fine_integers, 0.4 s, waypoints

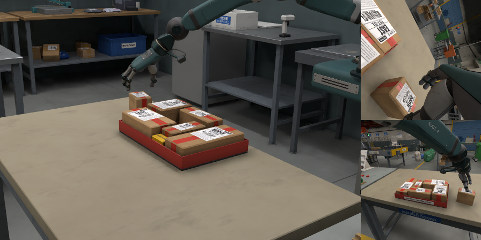R 481 646 976, 40 -4 -92, 7 100 -1, 71, tips 15 4 124, 21 90 125, 4 90 125. Base. Camera -921 1222 1358, 84 -44 -32, -46 -89 1
48111,64558,97561,984,27314,-408,7137,1478,368,12424,2073,9029,12536,393,8980,12539,0,0,0

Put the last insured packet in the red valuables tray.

48141,64662,94078,979,27300,-376,7121,1477,315,12429,2069,9008,12537,391,8959,12537,2,0,0
